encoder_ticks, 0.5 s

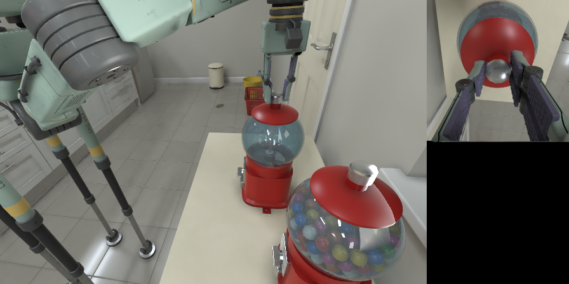R joints 19 117 -85 74 -65 102 131, 743 214 332, 0 0 -100, -95 -32 0, 30. Torso joints 602. Base. Camera 786 -268 520, -34 75 -57, 93 37 -6
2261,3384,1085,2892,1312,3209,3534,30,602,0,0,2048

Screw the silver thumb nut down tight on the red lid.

2255,3353,1124,2893,1273,3236,3238,42,602,0,0,2048
